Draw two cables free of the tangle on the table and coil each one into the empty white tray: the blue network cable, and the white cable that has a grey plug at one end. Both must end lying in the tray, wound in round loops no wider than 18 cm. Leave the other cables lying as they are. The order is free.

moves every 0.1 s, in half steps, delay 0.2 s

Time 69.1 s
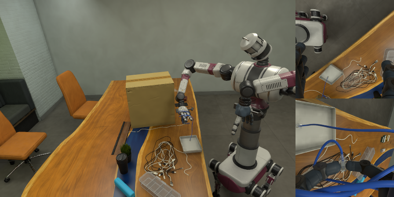C527 R559738586508568427516427433006t500485629i523597634m500509631r477596635e588648681 L619673480500600500423500437126t500576645i523426647m500426647r477426647e693592461

R551552478
R548552468e485538477
R538554460
R520558451502500500500
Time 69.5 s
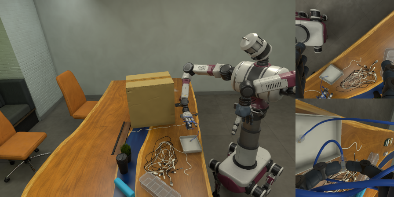C527 R569750582508569428516427433006t500484629i523597634m500509631r477596635e584653677 L619673480500600500423500437126t500576645i523426647m500426647r477426647e693592461

R503560446
R488562453504500500500
R481562469508500500500
R480556497516500503500
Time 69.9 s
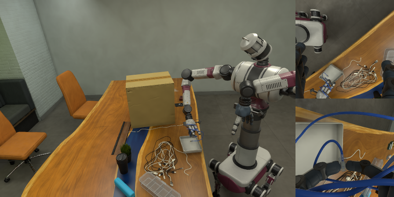C527 R572763571508569428516428432006t500485629i523597634m500509631r477596635e579664669 L619673480500600500423500437126t500576645i523426647m500426647r477426647e693592461

R485550521524500503500
R492538538528500505500
R496526546530500505500
R498518546530500503500
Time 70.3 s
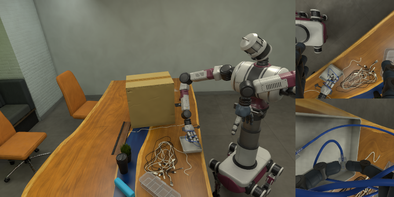C527 R569775572508578438517437424007t500484629i523597634m500509631r477596635e572667658 L619673480500600500423500437126t500576645i523426647m500426647r477426647e693592461

R500512542536500504500
R498506538540500504500e456416326
R493500526546500506500e476424295
R496500510552500506500e509442268
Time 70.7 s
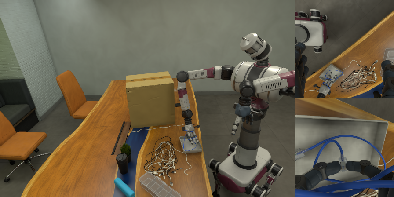C527 R569778581505590457518457412006t500484629i523597634m500509631r477596635e562654639 L619673480500600500423500437126t500576645i523426647m500426647r477426647e693592461

R498500500548500506500e534462281
R500500494538500506500
R502500494524500503500
hold
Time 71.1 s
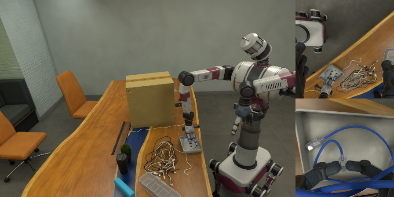C527 R567778584501599488520488403006t500485629i523597634m500509631r477596635e561641597 L619673479500600500423500437126t500576645i523426647m500426647r477426647e693592461

hold
hold
R504500498
hold
